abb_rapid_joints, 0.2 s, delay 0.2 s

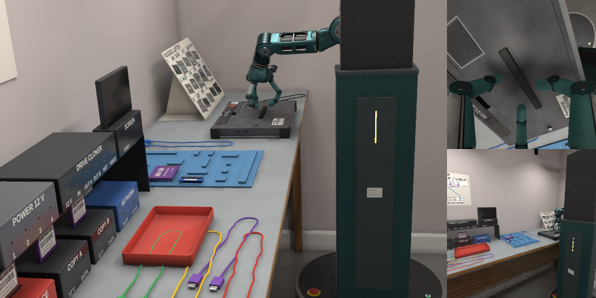R joints -85 9 80 -35 -68 -116, 172 377 67, 0 -1 -100, -87 -49 0, 59, tips 0 -47 151, 30 17 140, -29 17 139. Torso joints 840. Base. Camera -1911 156 602, 93 17 -31, 16 -99 -6
MoveAbsJ [-85.2,8.6,79.5,-35.5,-67.9,-116.4], vmax, fine, tool0;
g_MoveTo 59.3;
Set_thumb [0.0,-46.5,151.5];
Set_index [29.6,17.1,140.1];
Set_middle [-28.8,16.6,139.2];
Set_torso [839.7];
Set_base [0.0,0.0,0.0];

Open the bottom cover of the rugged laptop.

g_MoveTo 33.3;
Set_thumb [0.0,-26.9,136.8];
Set_index [20.5,12.1,136.1];
Set_middle [-19.8,11.6,136.2];
